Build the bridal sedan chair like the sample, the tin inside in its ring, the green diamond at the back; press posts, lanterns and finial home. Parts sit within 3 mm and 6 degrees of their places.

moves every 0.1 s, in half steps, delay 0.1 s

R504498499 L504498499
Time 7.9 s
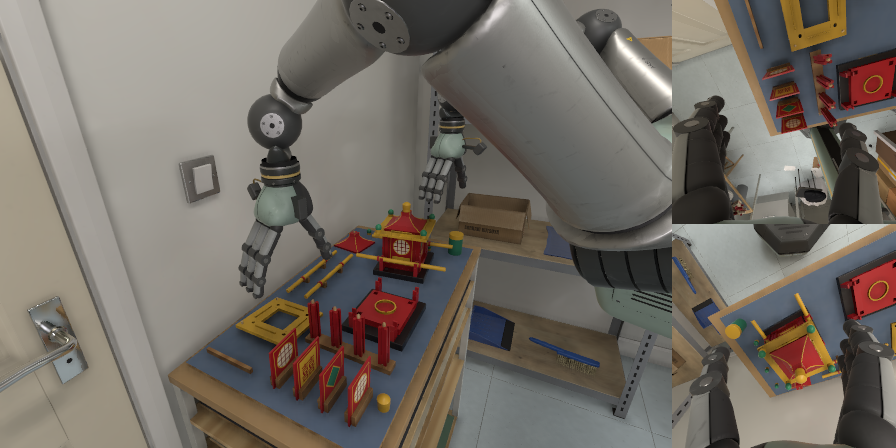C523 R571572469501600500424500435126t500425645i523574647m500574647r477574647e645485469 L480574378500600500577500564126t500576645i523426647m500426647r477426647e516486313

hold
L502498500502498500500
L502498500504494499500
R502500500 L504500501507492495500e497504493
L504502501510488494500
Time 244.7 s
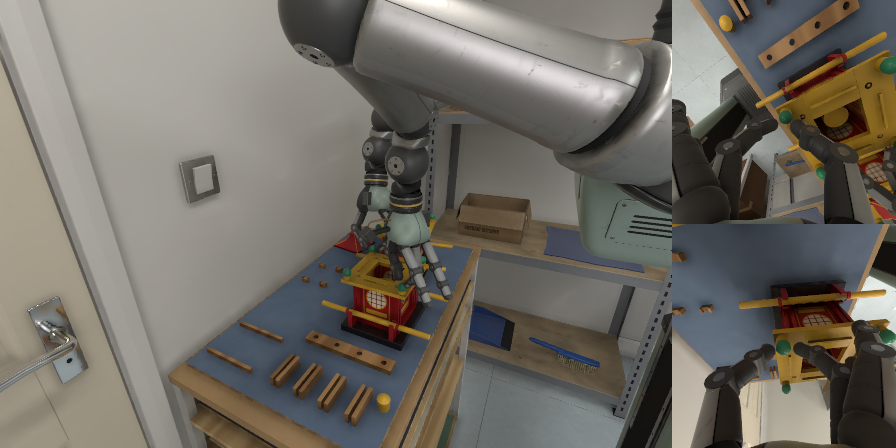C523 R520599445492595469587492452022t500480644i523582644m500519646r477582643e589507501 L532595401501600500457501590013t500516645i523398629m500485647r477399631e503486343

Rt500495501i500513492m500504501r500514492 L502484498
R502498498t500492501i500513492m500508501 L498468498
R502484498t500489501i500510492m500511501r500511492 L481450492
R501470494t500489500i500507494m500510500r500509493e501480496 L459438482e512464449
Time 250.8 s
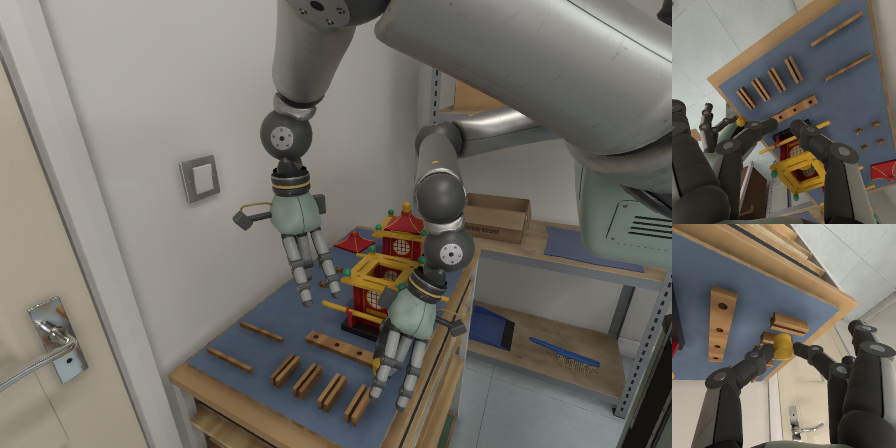C523 R516614367455589491504492400018t500481644i523578645m500516646r477578645e556534445 L483578381500600500457500591014t500516645i523398629m500485647r477398629e505481315

R476432579500504500500e512426564
R476440587500504500500e518430566
R477448589500504500500e526438567
R478452596500506500500
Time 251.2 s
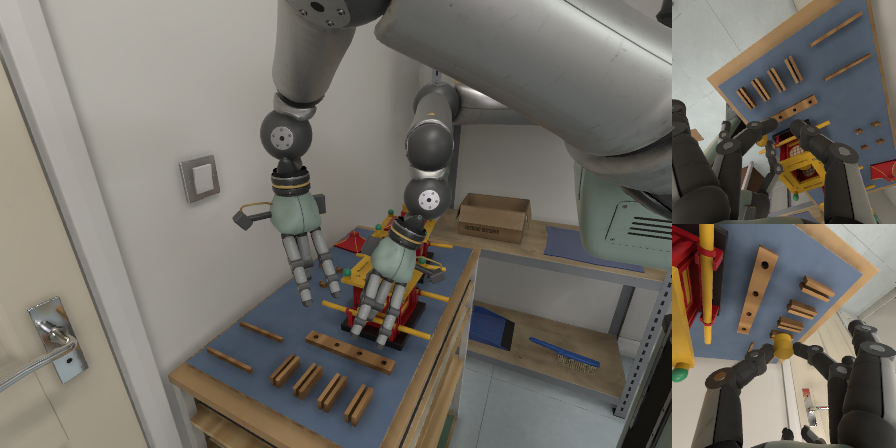C523 R510599384455589492501492400018t500481644i523578645m500516646r477578645e558515459 L483578381500600500457500591014t500516645i523398629m500485647r477398629e505481315

R481458598500506498500
R481464598500506500500
R483468601500506500500
R486472604500506500500
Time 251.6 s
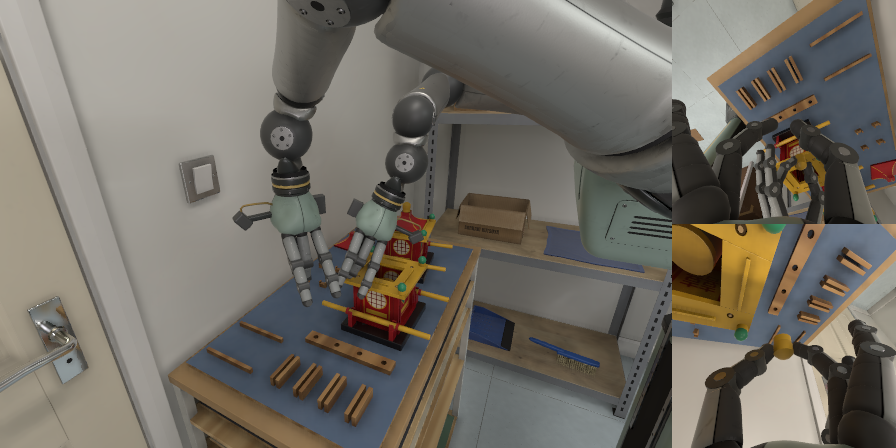C523 R505589406455589494497492400018t500481644i523578645m500516646r477578645e566508475 L483578381500600500457500591014t500516645i523398629m500485647r477398629e505481315

R490476604500506500500e549486563
R492480605
R494482607502506500500
R496486606500506500500
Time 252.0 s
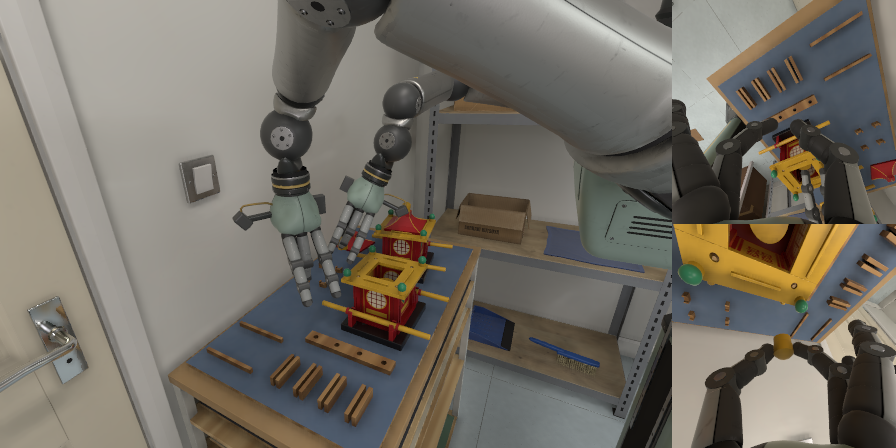C523 R502585429455589496493492401018t500481644i523578645m500516646r477578645e577505490 L483578381500600500457500591014t500516645i523398629m500485647r477398629e505481315

R498490606500506500500
R500494607500506500500
R504498608502506500500
R506500606502506500500
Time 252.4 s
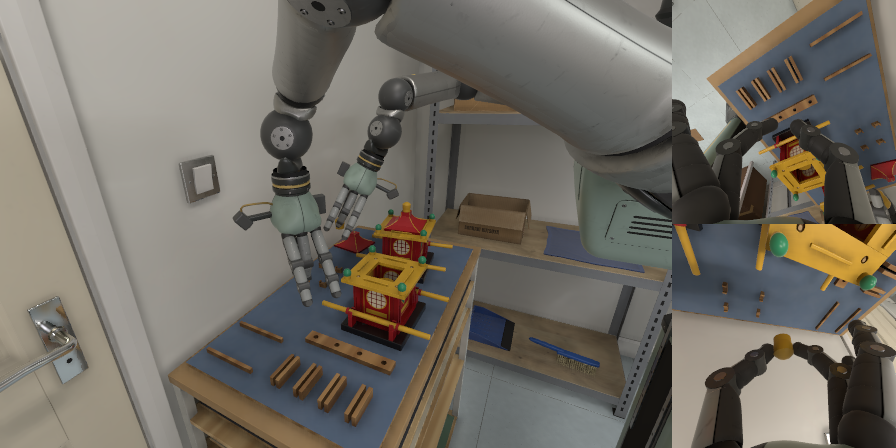C523 R501583452455589498489492401018t500481644i523578645m500516646r477578645e589506500 L483578381500600500457500591014t500516645i523398629m500485647r477398629e505481314

R508504607500506500500
R511508605500506502500
R515512606500506502500
R515516604500506500500
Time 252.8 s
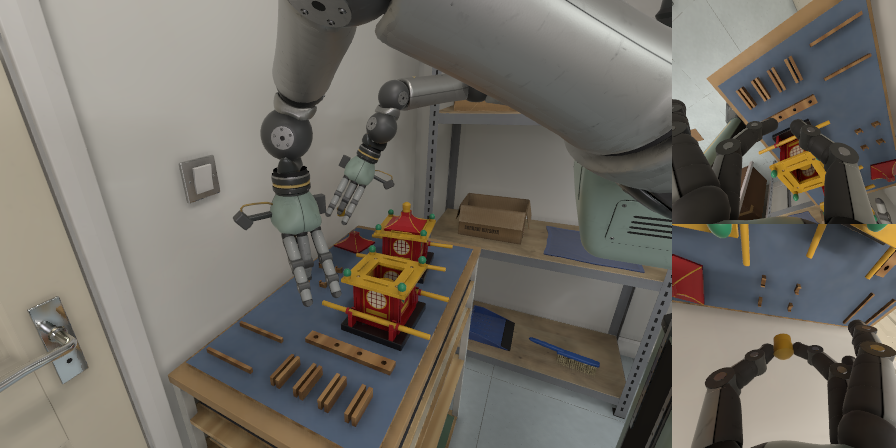C523 R502584476455589500485492402018t500481644i523578645m500516646r477578645e601509508 L483578381500600500457500591014t500516645i523398629m500485647r477398629e505481314

R517520604500506500500
R520526601
R523534598502504500500
R526540594502506500500e526516510
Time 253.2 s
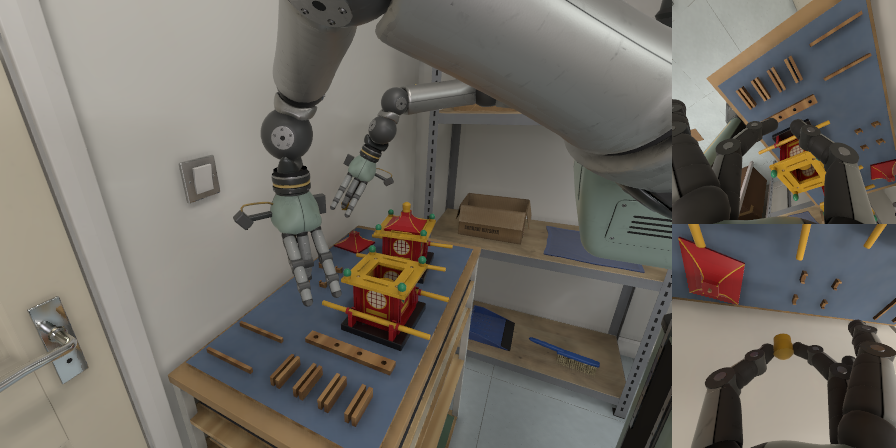C523 R506589499455589501481492402018t500481644i523578645m500516646r477578645e610513513 L483578382500600500457500591014t500516645i523398629m500485647r477398629e505481314

R525550586e522520509
R524560582e515530506
R524570567e507532504
R520576548502502502500e504534501
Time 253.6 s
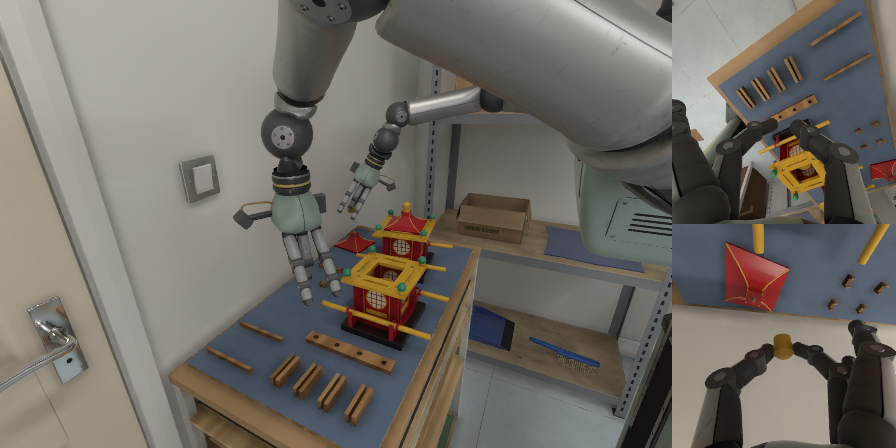C523 R511600518455589503479492403018t500481644i523578645m500516646r477578645e616518515 L483578382500600500457500590014t500516645i523398629m500485647r477398629e505480315

R512568527
R506552512500500500500
R503532503
R500510498
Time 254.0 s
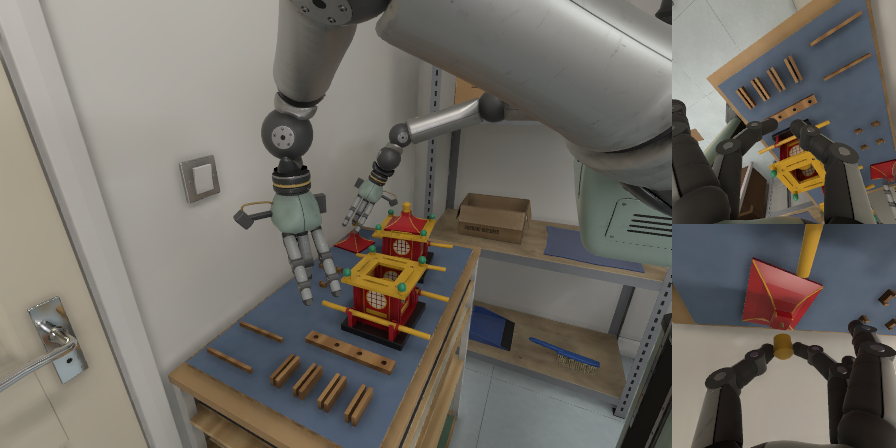C523 R513616526455589503478492403018t500481644i523578645m500516646r477578645e616524515 L483578382500600500457500591014t500516645i523398629m500485647r477398629e505481315

hold
hold
hold
hold
hold
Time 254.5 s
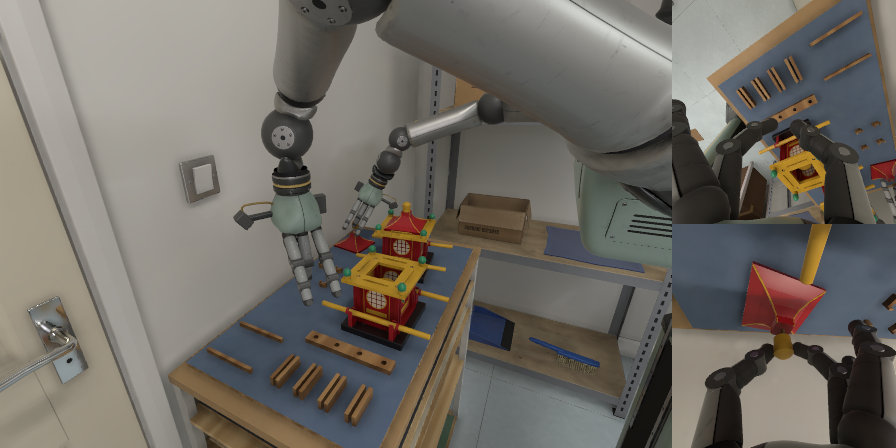C523 R513617526455589503478492403018t500481644i523578645m500516646r477578645e616525515 L483578382500600500457500591014t500516645i523398629m500485647r477398629e505481315

R501498496
hold
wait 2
R498502498
R497506497500500498500
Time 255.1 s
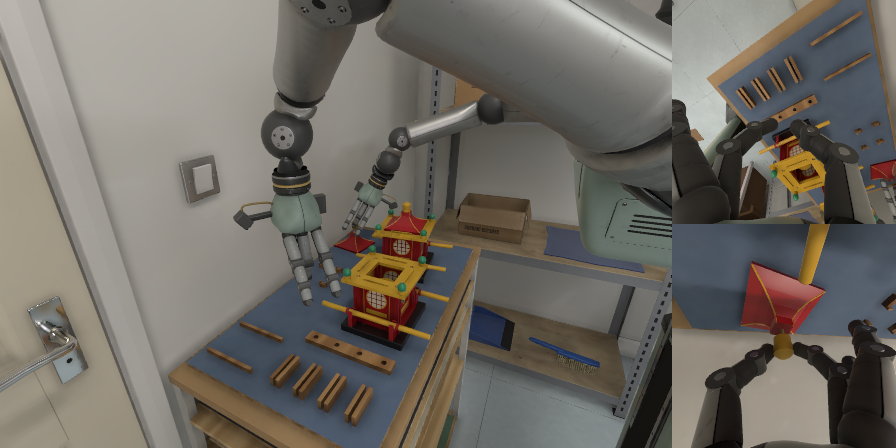C523 R513617526455589503478492403018t500481644i523578645m500516646r477578645e616525515 L483578382500600500457500591014t500516645i523398629m500485647r477398629e505481315

R497508497
R500506498
R502506498
R502506498
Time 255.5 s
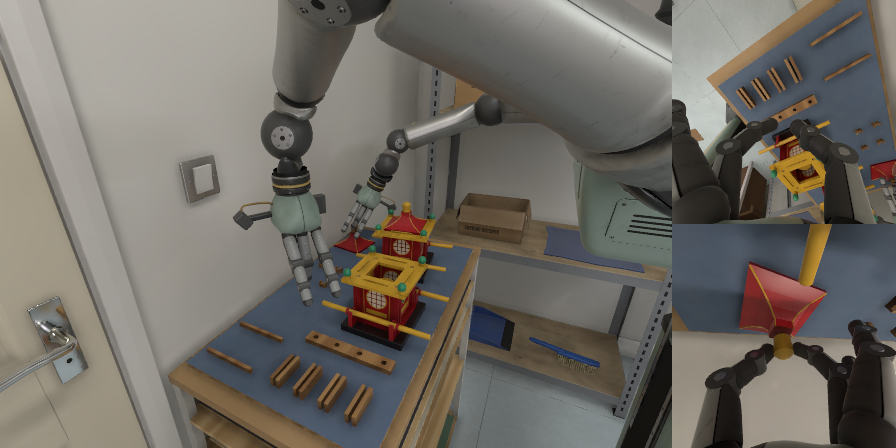C523 R512619526455589503478492403018t500481644i523578645m500516646r477578645e614526514 L483578382500600500457500591014t500516645i523398629m500485647r477398629e505481315

R502506498
R500506498
hold
hold
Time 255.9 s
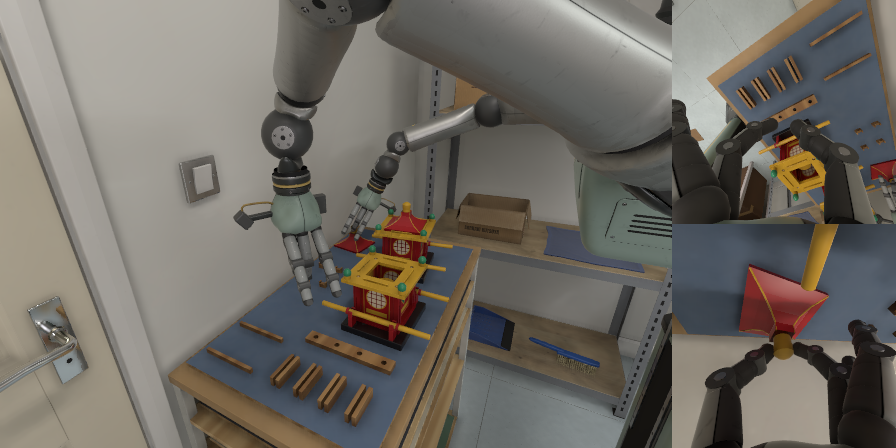C523 R512621526455589503478492403018t500481644i523578645m500516646r477578645e614527514 L483578382500600500457500591014t500516645i523398629m500485647r477398629e505481315

R502498498
hold
Rt500518493m500472487
R500502498t500527486i500501499m500460475r500501500
R500508498t500529485m500458473
R500510498i500499500r500500501
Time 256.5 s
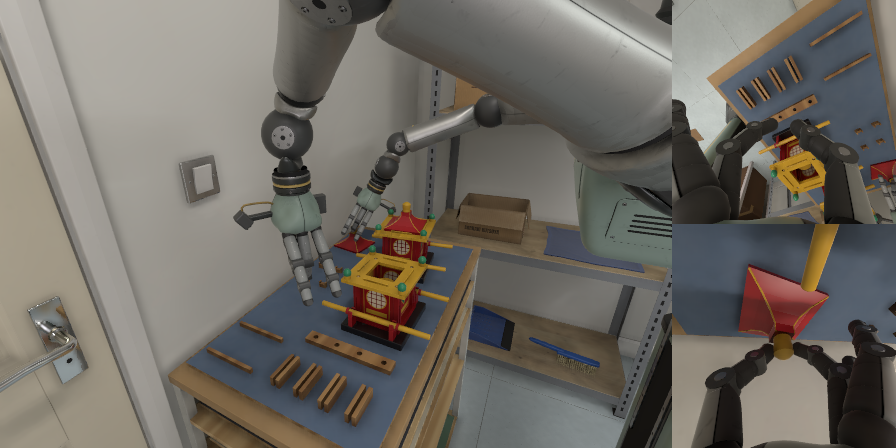C523 R512621526455589503478492403017t500481644i523578645m500516646r477578645e614527514 L483578382500600500457500591014t500516645i523398629m500485647r477398629e505481315

R500514498500500498500
R500516498
R502518498m500458473r500500499
hold
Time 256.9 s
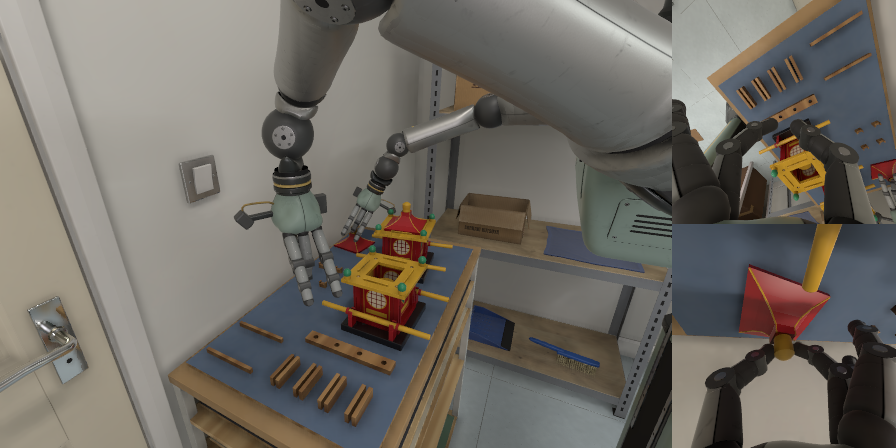C523 R512622526455589504478493403017t500482643i523578645m500516646r477579645e613528514 L483578381500600500458500591014t500516645i523398629m500485647r477398629e505481315

hold
R502500498r500499500
R501478496
R495446487
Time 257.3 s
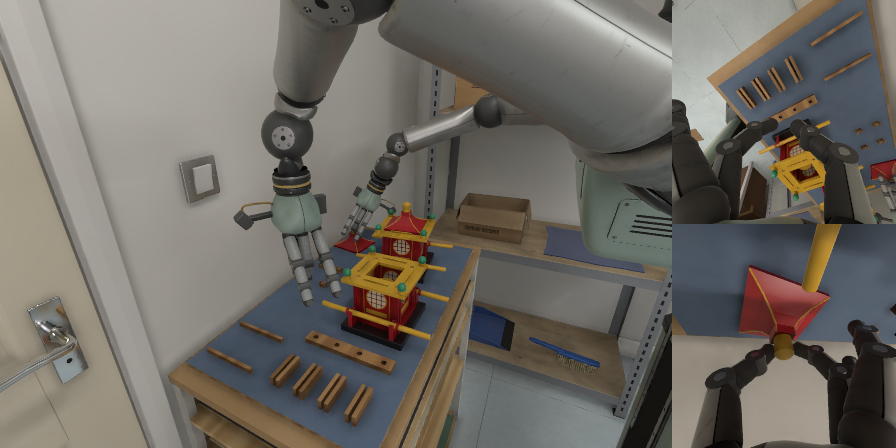C523 R512621526456590503478493403017t500482644i523578645m500516646r477578645e613527514 L483578382500600500457500590014t500516645i523398629m500485647r477398629e505481315

R490414471502498500500
R485408449503488497500
R479414432504478493500e464450488
R473422420505466489500
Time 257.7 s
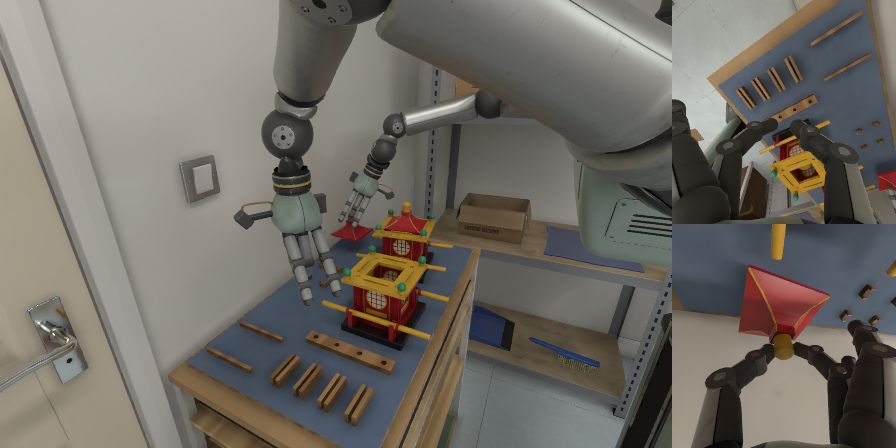C523 R509605518457590502484494401017t500482644i523578645m500516646r477578645e613521514 L483578382500600500457500590014t500516645i523398629m500485647r477398629e505481314

R476432417505456487500
R480436409505448487500
R487440407503446488500
R491444404500444490500
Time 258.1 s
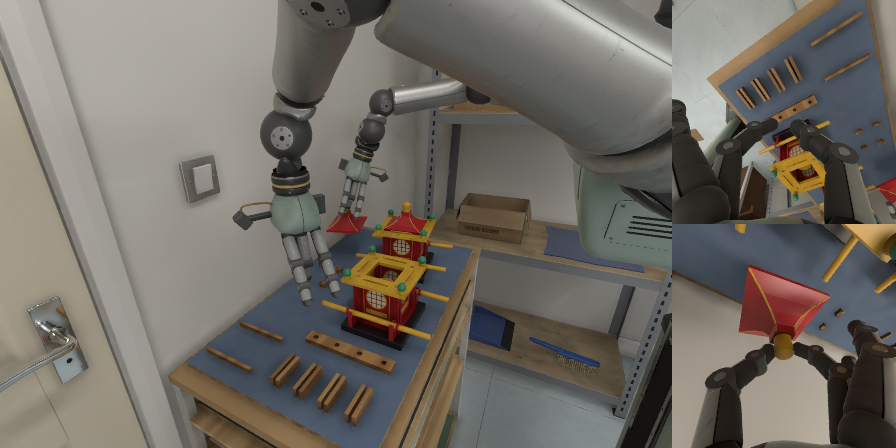C523 R504592502465593493513498401017t500482644i523578645m500516646r477578645e603510510 L483578382500600500457500591014t500516645i523398629m500485647r477398629e505481315

R498450403500444490500
R502452400499444494500
R505456399497444495500e461462464
R513462398495444497500
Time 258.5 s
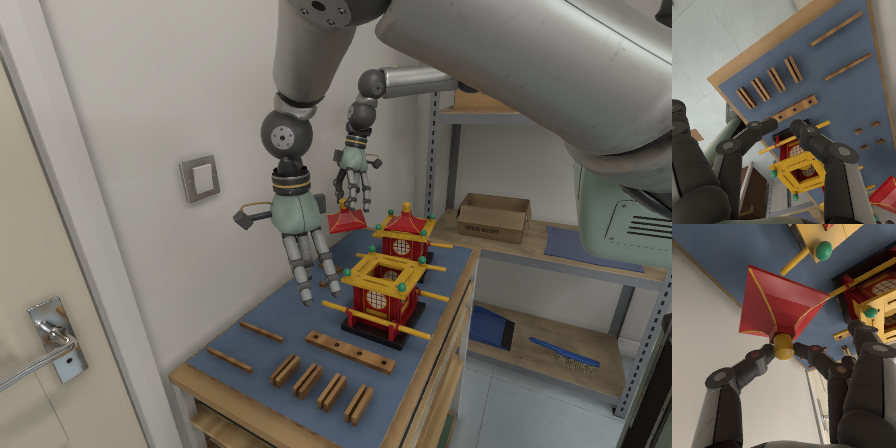C523 R504580478478595480557495418017t500482644i523578645m500516646r477578645e594502503 L483578381500600500457500591014t500516645i523398629m500485647r477398629e505481314

R519466398492444498500
R526470397492442500500
R532474398489444502500
R540482398487446503500
